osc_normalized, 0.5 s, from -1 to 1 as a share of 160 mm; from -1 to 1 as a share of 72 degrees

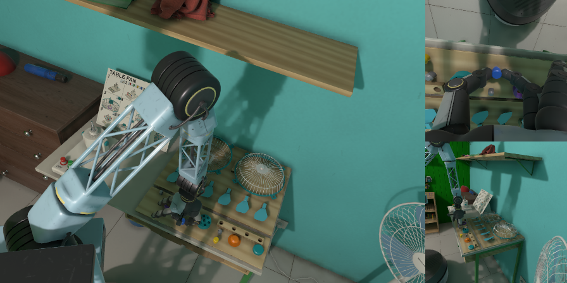R 295 -391 42, 2 3 -100, 48 88 4, 16, tips 0 -20 175, 30 115 165, 0 19 177, -30 116 164. Camera -314 -244 1151, 67 -22 -71, -18 -97 14

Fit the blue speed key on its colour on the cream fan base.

[0.338, 0.477, 0.176, 0.002, 0.000, 0.189, 0.99, 0.000, 0.000, 0.000, 0.000, -0.017, 0.011, 0.000, -0.008, 0.000, 0.000, -0.076, 0.046]
